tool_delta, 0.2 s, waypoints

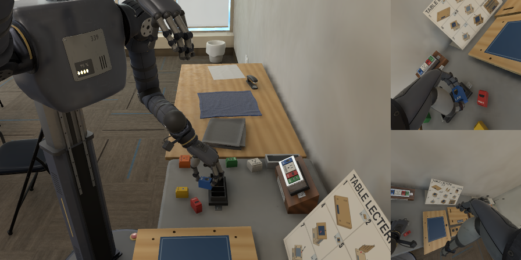R -63 206 732, 0 100 0, 79 0 -61, 96, tips 15 -12 123, 21 106 124, 4 106 125, -13 107 122, -28 104 102. L 19 679 846, 0 100 0, -94 0 34, 38, tips 15 -21 124, 24 -74 125, 6 -74 125, -10 -41 57, -22 -41 52. Base. Camera 1517, -1 50 87, 100 2 0

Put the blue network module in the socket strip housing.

R500500500 L446497499500500482485t504459484i497522494m499522492r499499500l500500500 B500500500
